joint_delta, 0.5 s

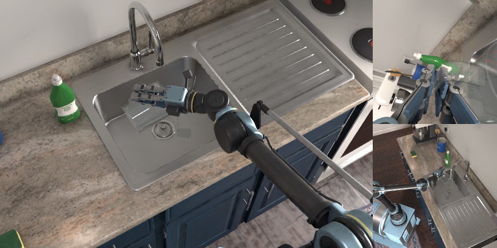R joints -43 -10 109 73 44 -2, 595 538 1110, 8 98 -20, 21 -21 -95, 9. Camera -194 227 2229, 54 11 -84, 24 -97 3

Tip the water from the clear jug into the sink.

R569533580656572504491
